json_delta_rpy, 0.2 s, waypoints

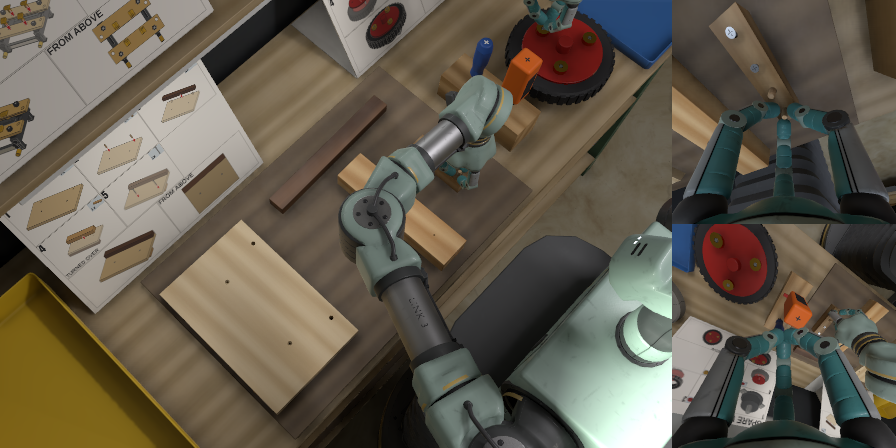R 431 -390 310, 0 0 -100, 0 100 0, 0, tips 0 -8 147, 6 3 147, -6 3 147. L 405 -197 63, 0 0 -100, 1 -100 0, 11, tips 0 13 146, 12 -7 147, -12 -7 147. Base. Camera 139 399 1345, 26 -26 -93, -72 -70 0

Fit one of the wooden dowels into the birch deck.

{"right": {"position": {"x": 0.1, "y": 0.0, "z": 0.0}, "thumb": {"thumb_x": 0.0, "thumb_y": 3.3, "thumb_z": -1.6}, "index": {"index_x": -5.1, "index_y": -3.3, "index_z": -3.2}, "middle": {"middle_x": 5.1, "middle_y": -3.3, "middle_z": -3.2}}, "left": {"position": {"x": 0.0, "y": 0.0, "z": -0.5}, "grip": 0.02, "thumb": {"thumb_x": 0.0, "thumb_y": -5.0, "thumb_z": 0.0}, "index": {"index_x": -4.0, "index_y": 3.0, "index_z": 0.0}, "middle": {"middle_x": 4.0, "middle_y": 3.0, "middle_z": 0.0}}, "base": {"forward": 0.0, "left": -0.1, "turn_left": 0.0}}
